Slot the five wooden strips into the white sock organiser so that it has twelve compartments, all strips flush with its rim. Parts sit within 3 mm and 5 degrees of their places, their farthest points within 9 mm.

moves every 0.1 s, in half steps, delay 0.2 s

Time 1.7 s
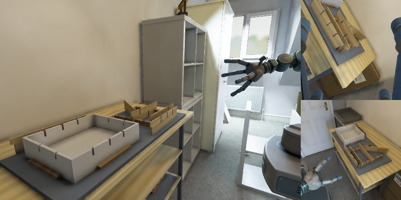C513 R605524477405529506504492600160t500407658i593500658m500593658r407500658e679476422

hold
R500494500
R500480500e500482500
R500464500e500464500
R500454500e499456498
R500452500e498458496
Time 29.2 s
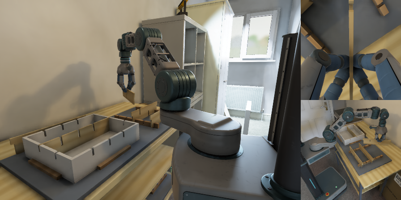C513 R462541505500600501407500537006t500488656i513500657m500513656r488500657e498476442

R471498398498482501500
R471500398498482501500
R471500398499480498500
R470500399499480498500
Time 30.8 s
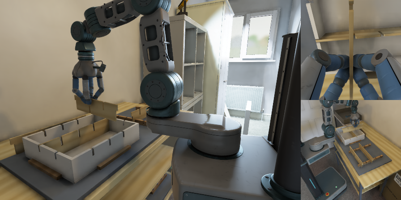C513 R437539420498600502401498483006t500488656i513500657m500513656r488500657e502456387

R485524450
R493526477500498500500
R498516492
hold
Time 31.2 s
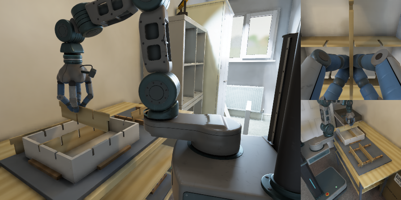C513 R431542401495600503403496475006t500488656i513500657m500513656r488500657e501456381

hold
R501500502
R501502502498500501500
R501506502
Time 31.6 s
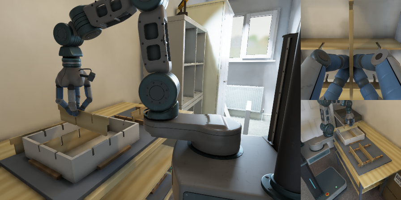C513 R431544400495600503403496475006t500488656i513500657m500513656r488500657e501456381

R502512504498500501500
R503518501
R503518501
R502518499
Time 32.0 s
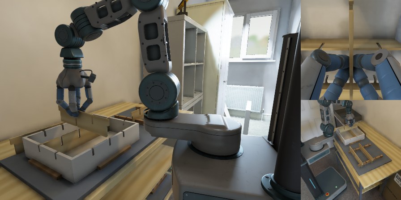C513 R431546400495600502403495475006t500488656i513500657m500513656r488500657e500456382

R500518500501500502500
R502518499502500504500
R502520499
R502522499501500502500
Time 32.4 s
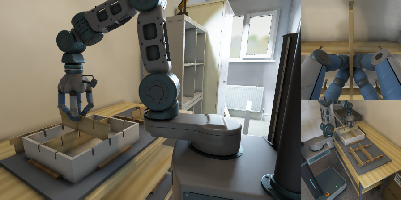C513 R431549400494600502403495475006t500488656i513500657m500513656r488500657e499456382

R502522499501500502500
R502518499501500502500t500520487
R503516496
R506516495
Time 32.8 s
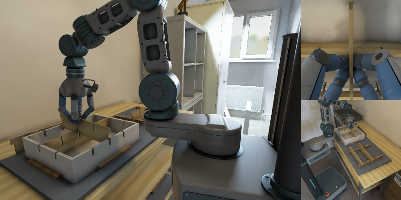C513 R431553400492600503403493475006t500488656i513500656m500513656r488500657e500456382

R509514496
R507516497498500496500
R505520497497500493500t500520488m499465473
R504520498496500491500
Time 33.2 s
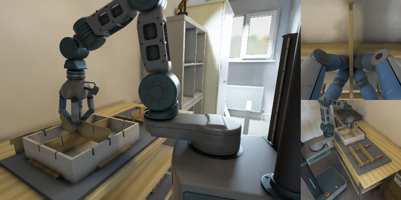C513 R431554400491599504404492475006t500488655i513500656m500513656r488500657e500456382

R504520498496500491500
R500518500496500491500
R498518501496500491500
hold
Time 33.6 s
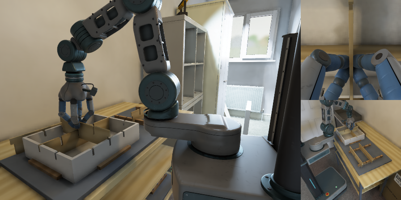C513 R431557400496600501403496475006t500488656i513500656m500513656r488500657e495457383

R500508500
hold
hold
R501502502t500510494i481500488m499481488r519500488
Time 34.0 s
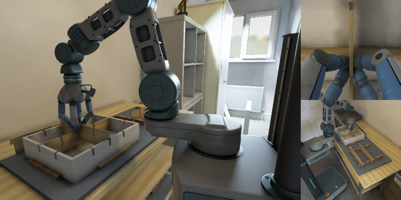C513 R431559400499600499403499475006t500488656i513500656m500513656r488500656e492458384

R501500502t500501500i499500500m500501500r499500500
R501498502t500498500i502500500m500502500r498500500
R500492500t500496500i504500500m500504500r496500500
R500480500t500490500i509500500m500509500r490500500
R500468500502502499500t500489501i510500500m500510500r488500500
R500466500502512499500t500492501i507500500m500507500r491500500
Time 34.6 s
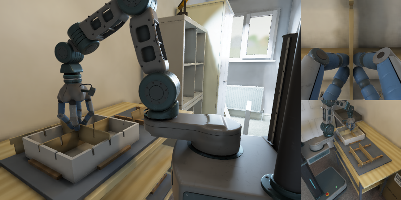C513 R431558400500600499403499475013t500485656i517500657m500517657r485500657e492458384

R499472498500530500500i503500500m500503500r497500500
R500484500500560500500t500500501
R500494500500584500500t500501500
R500506500500588500500
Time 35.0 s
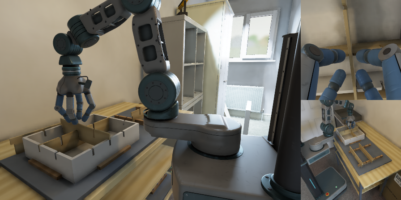C513 R431551400499600500400499492032t500474657i525500657m500525657r475500657e495457383

R500514500500576500500
R500522500500544500500
R500526500500516500500
R502530499t500499500m500500501
